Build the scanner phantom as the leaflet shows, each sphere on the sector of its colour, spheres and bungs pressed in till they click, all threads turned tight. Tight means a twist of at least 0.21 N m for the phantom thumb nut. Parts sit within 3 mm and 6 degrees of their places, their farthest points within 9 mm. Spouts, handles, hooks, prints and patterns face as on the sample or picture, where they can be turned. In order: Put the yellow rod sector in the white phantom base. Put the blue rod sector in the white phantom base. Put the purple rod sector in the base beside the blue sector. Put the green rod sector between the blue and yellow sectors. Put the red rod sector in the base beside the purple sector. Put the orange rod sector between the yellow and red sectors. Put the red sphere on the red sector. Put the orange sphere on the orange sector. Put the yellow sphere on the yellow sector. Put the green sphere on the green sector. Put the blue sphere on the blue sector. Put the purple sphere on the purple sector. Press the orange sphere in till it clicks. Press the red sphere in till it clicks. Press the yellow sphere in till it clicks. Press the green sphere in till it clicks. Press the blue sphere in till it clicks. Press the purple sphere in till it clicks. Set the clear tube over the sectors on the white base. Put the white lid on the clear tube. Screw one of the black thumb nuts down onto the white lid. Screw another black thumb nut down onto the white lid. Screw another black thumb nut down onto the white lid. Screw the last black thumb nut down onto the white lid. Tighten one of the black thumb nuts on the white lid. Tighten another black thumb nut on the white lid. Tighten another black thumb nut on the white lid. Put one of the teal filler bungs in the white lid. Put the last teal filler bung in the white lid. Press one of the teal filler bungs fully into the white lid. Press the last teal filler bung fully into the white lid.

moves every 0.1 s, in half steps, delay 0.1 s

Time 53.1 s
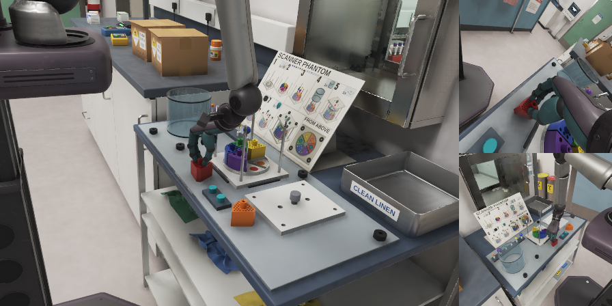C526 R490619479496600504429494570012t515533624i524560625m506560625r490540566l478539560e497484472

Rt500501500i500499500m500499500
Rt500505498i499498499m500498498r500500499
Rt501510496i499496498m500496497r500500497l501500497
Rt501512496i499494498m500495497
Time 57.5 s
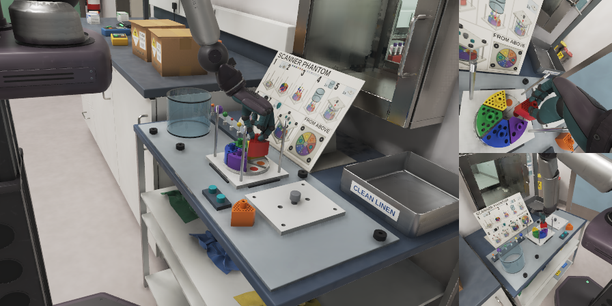C526 R527603487506600499599494484007t516536624i523558625m506557625r490543556l478542551e464472503

hold
hold
R498500498502492500500e510498492
R497502497502484500500t499509497e526494478
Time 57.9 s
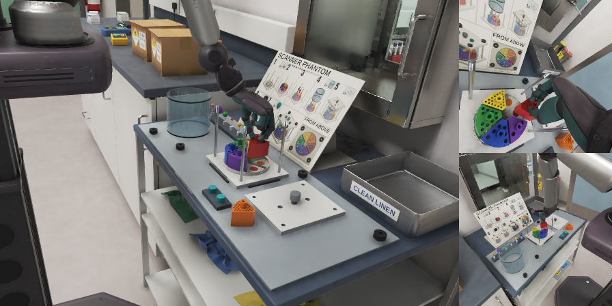C526 R527603487506600499599494485007t516536624i523558625m506557625r490543556l478542551e465472503

R497504497502478500500
R497508497504476499500
R497526497
R497544497502492500500
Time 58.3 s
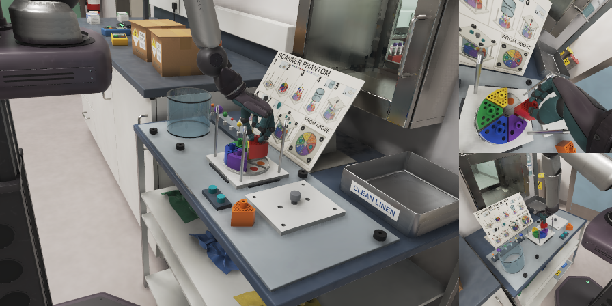C526 R526605486506600502600494498007t515536624i523558625m506557625r490543556l478542551e472472497

R498552498
R500546498
R500534498
R499524496
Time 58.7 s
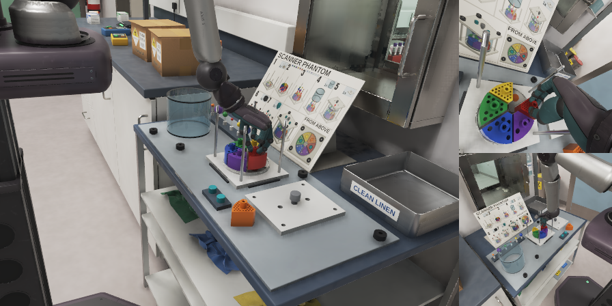C526 R526614486506600502600494499007t515536624i523558625m506557625r490543556l478542551e476480499

hold
R500504498
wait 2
Rt500505499i500497499m500498499
R498498498t500499500i500499500m500499500
Rt500498500i500502500m500502500
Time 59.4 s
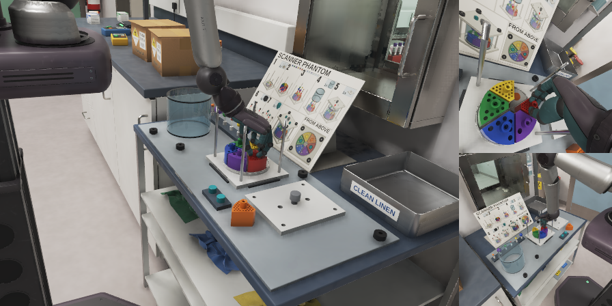C526 R526615486506600502600494499008t515535624i524558625m505558625r490543556l478542551e476481499

Rt500496500i500505500m500504500
Rm500504500
Rt500497500
hold
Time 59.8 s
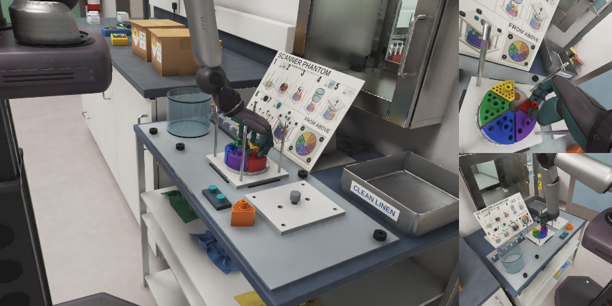C526 R526615487506600502600494499016t515532624i524563625m505562625r490543556l478542551e476481499

Ri500501500m500502500r500499502l501498502
Rr500498506l500499503
R500494498500498500500t500498501i500502500m501503500r500499504l501498506
R499478496500494500500l500499504
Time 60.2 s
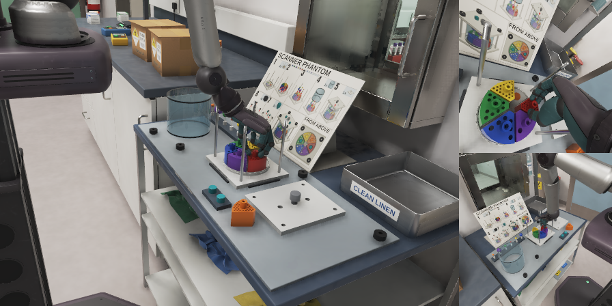C526 R526615487506600502600494499018t515531624i524564626m506564625r490541560l478541553e476481499

R499456496500488500500t500498500r500500502l500500502
R500434498500474498500l500500502
R499420496500456500500r500500502
R501406494500440500500r500500502
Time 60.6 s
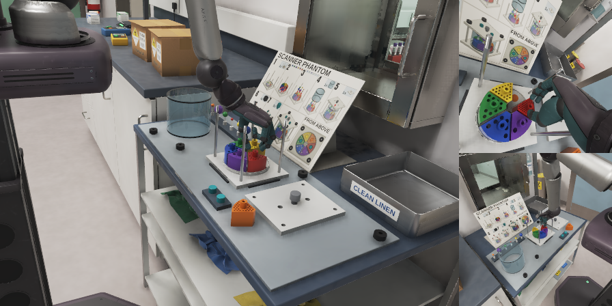C526 R526607487506600502599494510022t515528624i524565626m506565625r490541562l478540557e477471492

R500398490502428500500r500500502l500500501
R497406476502422500500r500500502
R494422462500422500500
R490448445500424500500r500499501l501500501e519456354
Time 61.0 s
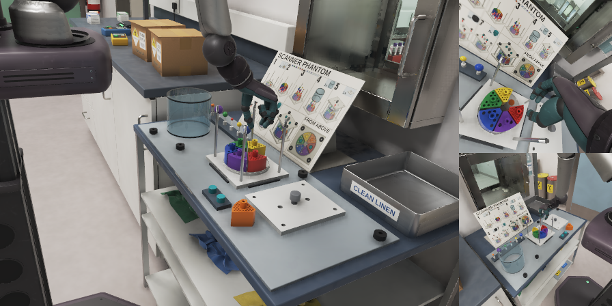C526 R526590484505600504586493551022t515528624i524565626m506565625r490541565l478540559e480454467

R488470429500424500500r500499501e521480374
R485488413500424500500e526502396
R481502396500420502500e530518415
R478510384500416502500
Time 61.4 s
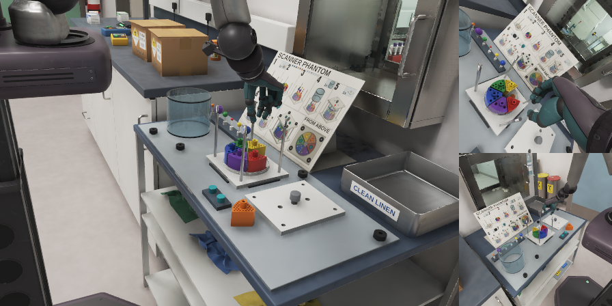C526 R524585472504600506553493585022t515528624i524565626m506565625r490540566l479540560e484452447

R475514379498414502500l500499500
R475516379498414502500
R475516380498414502500
R477522386500414502500
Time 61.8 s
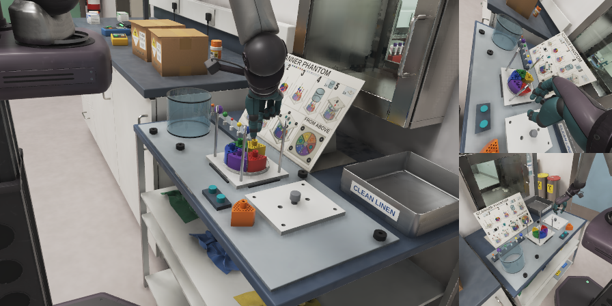C526 R521587451501600506503494600022t515528624i524565626m506565625r490540566l479539560e491460439

R479532398500414502500
R483548416500414502500
R488568439498416500500
R492580463498422500500
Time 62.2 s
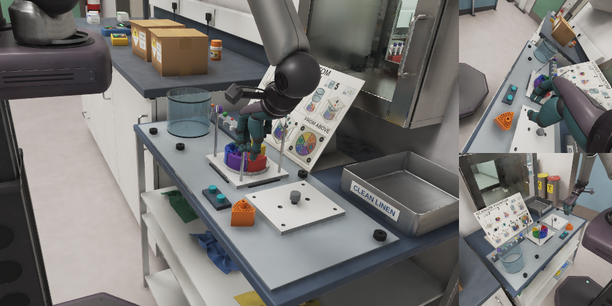C526 R518593434497600506452494588022t515528624i524565626m506565625r490540566l479539560e499472437

R496582482498432500500e536580516
R497570495500448500500e529568518
R498552498500462500500e519552522
R498534500500476500500e512536524
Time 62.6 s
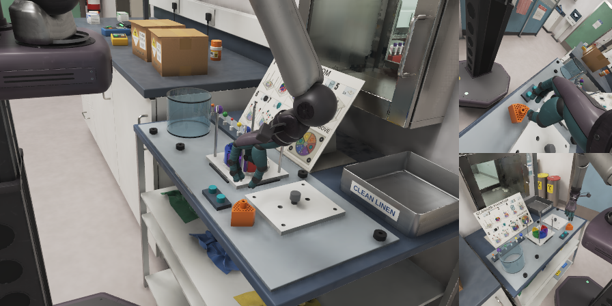C526 R517607430495600504422494562022t515528624i524565626m506565625r490540566l479539560e504485440

R498518500e506520517
hold
hold
hold
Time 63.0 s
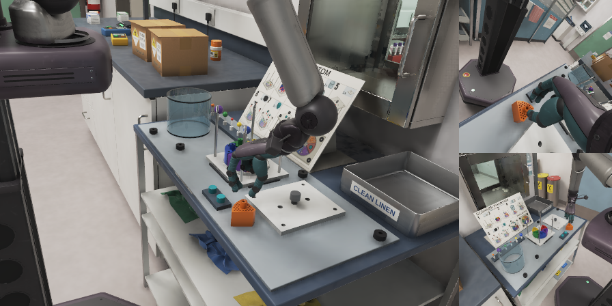C526 R517611430495600503417494556022t515528624i524565626m506565625r490540566l479539560e505487442

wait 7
R496498501
hold
hold
R498500500
hold
hold
R498518502
R500536502
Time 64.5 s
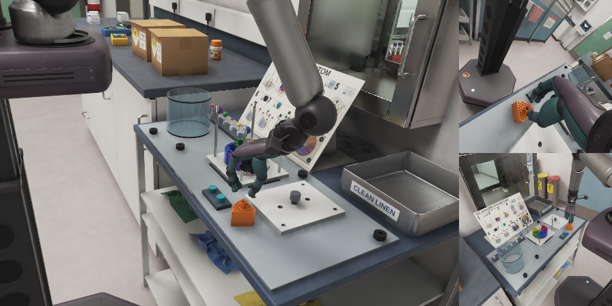C526 R517611431495600503417494556022t515528624i524565626m506565625r490540566l479539560e505488442

R500546502
R500544500
R498528500
hold
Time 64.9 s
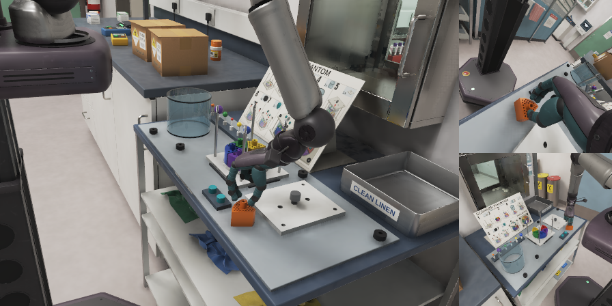C526 R517619431494600503417493556022t515528624i524565626m506565625r490540566l479539560e507495442

hold
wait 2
Rt500504500i500494500m500495500
hold
Rt500504500i500494500m500495500
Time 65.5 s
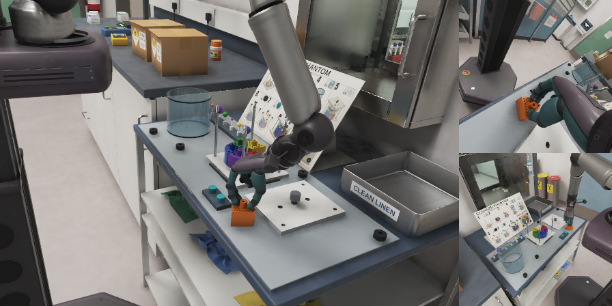C526 R517619431495600503417494556018t515530624i524562626m507563625r490540566l479539560e507495442

Rt500504500i500494500m500495500
Ri500494500m500495500
Rt500499500m500494500
Rt500502499i499497499m500499499
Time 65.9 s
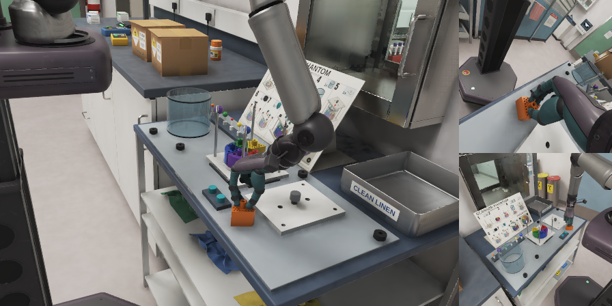C526 R517619431495600503417494556010t515532625i524557626m507557626r490540566l479539560e507495442

Rt501508498i499496498m500498498r500500499l500501499
Rt501513497i499495498m499497498r500500497l501500497
Rt501513497m499496498l501500497
R498490500i498493498m500495498r500500497l501500497
